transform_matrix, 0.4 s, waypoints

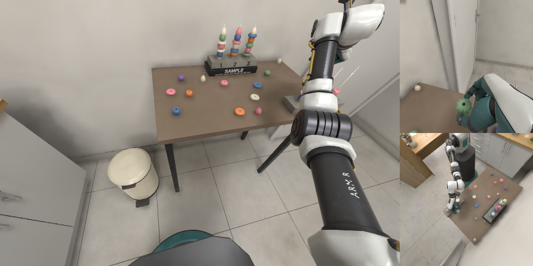R 680 -651 163, 59 -1 -81, -1 -100 0, 18, tips 15 23 125, 15 69 125, 6 44 64, -9 40 57, -21 40 52. Base. Head -14 37. Camera 208 -26 409, 59 -19 -79, -24 -97 6
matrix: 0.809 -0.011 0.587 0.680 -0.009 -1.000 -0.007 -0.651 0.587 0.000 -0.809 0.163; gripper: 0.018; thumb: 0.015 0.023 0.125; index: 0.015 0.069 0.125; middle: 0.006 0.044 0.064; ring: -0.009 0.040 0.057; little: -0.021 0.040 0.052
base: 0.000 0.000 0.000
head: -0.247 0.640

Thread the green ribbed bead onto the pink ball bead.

matrix: 0.794 0.046 0.606 0.598 0.034 -0.999 0.032 -0.695 0.607 -0.004 -0.795 0.210; gripper: 0.003; thumb: 0.016 0.035 0.121; index: 0.016 0.058 0.123; middle: 0.006 0.045 0.062; ring: -0.010 0.043 0.056; little: -0.021 0.042 0.051
